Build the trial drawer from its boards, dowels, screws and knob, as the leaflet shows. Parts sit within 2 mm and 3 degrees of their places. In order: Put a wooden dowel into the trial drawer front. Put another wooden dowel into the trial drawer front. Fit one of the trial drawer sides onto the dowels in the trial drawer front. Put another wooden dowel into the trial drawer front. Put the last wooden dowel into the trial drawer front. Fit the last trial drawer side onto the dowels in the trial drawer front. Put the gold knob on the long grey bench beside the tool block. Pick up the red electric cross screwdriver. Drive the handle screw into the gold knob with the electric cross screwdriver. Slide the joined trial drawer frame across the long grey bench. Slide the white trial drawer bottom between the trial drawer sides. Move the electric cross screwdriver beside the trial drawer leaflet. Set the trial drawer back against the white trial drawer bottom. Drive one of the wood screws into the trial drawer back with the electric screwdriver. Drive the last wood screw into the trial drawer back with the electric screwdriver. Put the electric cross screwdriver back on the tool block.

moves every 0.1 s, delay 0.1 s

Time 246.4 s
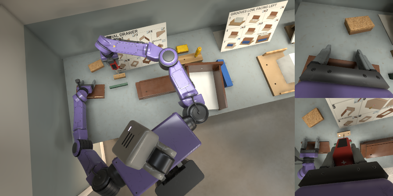C576 R444739367500600500598500522046e525681345 L386792356496564576600500505078e410732237

L497502474498491499500
L495501466496486499500
L494501460495482499500
L495501457495479499500
L497501456495478499500e493506464
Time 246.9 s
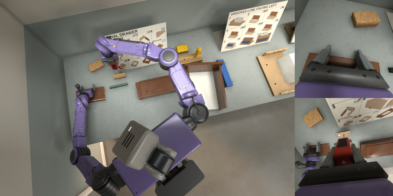C576 R444739367500600500598500522046e525681345 L385793345486568572598500519078e407735226

L499500456495478499500e494505466
L501501456495479498500e496504469
L504500456495479498500
R500498499 L507501456495479497500
L510501456495479497500
